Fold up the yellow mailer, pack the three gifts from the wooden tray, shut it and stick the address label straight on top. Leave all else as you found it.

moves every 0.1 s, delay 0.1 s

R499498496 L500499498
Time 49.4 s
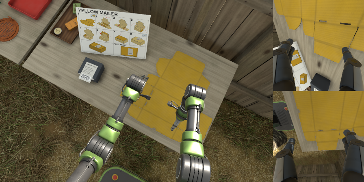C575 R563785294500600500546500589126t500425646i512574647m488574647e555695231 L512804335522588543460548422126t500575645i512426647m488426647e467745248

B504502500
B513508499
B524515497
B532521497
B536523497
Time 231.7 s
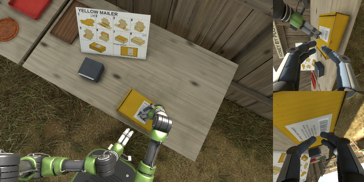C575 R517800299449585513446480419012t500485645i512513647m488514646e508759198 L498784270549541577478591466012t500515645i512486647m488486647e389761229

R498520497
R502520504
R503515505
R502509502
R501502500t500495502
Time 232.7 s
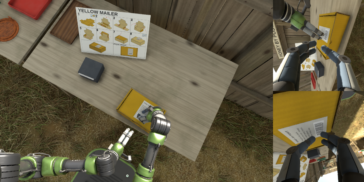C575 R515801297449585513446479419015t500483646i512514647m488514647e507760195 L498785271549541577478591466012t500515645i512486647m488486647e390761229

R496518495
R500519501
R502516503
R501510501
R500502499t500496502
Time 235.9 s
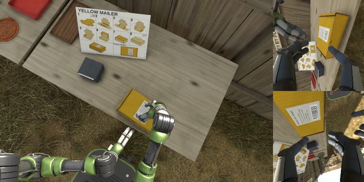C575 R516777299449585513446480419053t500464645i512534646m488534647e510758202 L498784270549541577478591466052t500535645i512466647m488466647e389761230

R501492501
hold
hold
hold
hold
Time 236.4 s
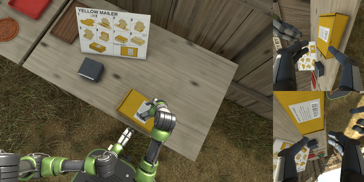C575 R517774300449585513446479419053t500464645i512534646m488534647e510757204 L498784270549541577478591466052t500535645i512466647m488466647e389761230

hold
hold
hold
hold
hold
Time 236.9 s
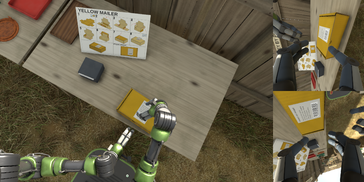C575 R517774300449585513446479419053t500464645i512534646m488534647e510757204 L498784270549541577478591466052t500535645i512466647m488466647e389761230

hold
hold
hold
hold
hold
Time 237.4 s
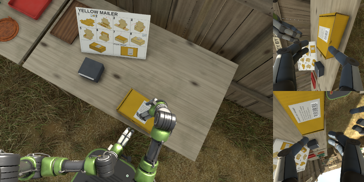C575 R517774300449585513446479419053t500464645i512534646m488534647e510757204 L498784270549541577478591466052t500535645i512466647m488466647e389761230

done
